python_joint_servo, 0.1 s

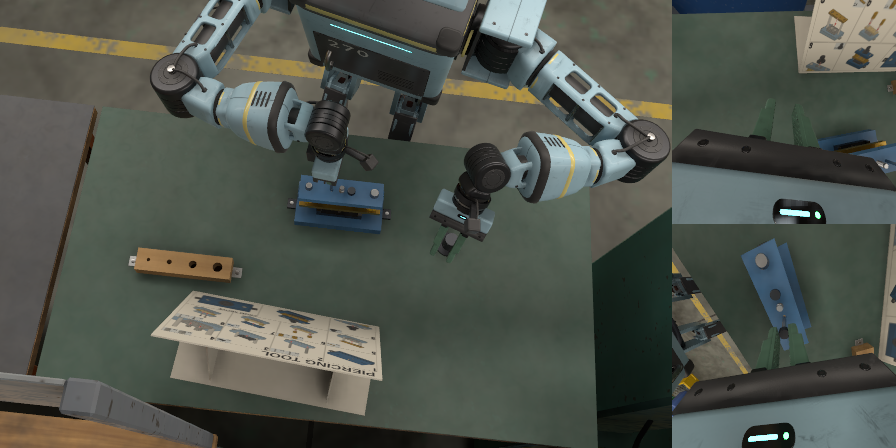R joints 106 14 -78 109 -89 97 -3, 377 15 1051, -1 9 -100, 99 12 0, 14. L joints 105 70 -80 135 -116 78 61, 460 281 1066, 57 -6 -82, -9 -100 0, 25. Torso joints 466. Base. Camera 946 157 2349, -34 -7 -94, -35 94 5
right.servo_j([1.843, 0.249, -1.354, 1.896, -1.552, 1.687, -0.044])
right.gripper.move(0.014)
left.servo_j([1.839, 1.223, -1.389, 2.348, -2.022, 1.361, 1.064])
left.gripper.move(0.025)
torso.move(0.466)
base.move(0.000, 0.000, 0.000)

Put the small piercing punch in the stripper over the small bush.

right.servo_j([1.835, 0.247, -1.362, 1.897, -1.563, 1.681, -0.044])
right.gripper.move(0.000)
